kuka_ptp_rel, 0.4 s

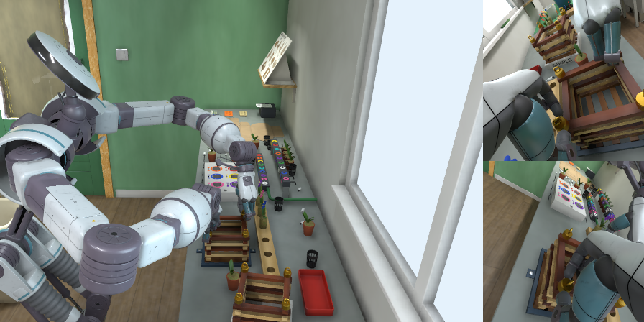R joints 115 54 -101 123 85 -43 -7, 570 -69 118, 1 -1 -100, 26 97 -1, 14, tips 24 34 133, 26 82 135, 9 55 86. L joints 108 46 -90 103 95 -50 -22, 700 62 118, -1 1 -100, -27 96 1, 14, tips 24 -34 133, 26 -82 135, 9 -55 86. Torso joints 442. Base. Camera 602 -1278 976, 5 91 -42, 100 -4 3

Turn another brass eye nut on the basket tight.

R: PTP_REL {A1 -6.15, A2 -5.35, A3 8.77, A4 -9.54, A5 21.90, A6 -16.55, A7 -43.00}
R: GRIP(14.0)
R: SET_middle({middle_x 0.0, middle_y -0.9, middle_z 3.3})
L: PTP_REL {A1 -5.14, A2 1.66, A3 5.34, A4 8.14, A5 -28.15, A6 -4.26, A7 42.31}
L: GRIP(14.3)
L: SET_middle({middle_x 0.0, middle_y 1.0, middle_z 3.3})
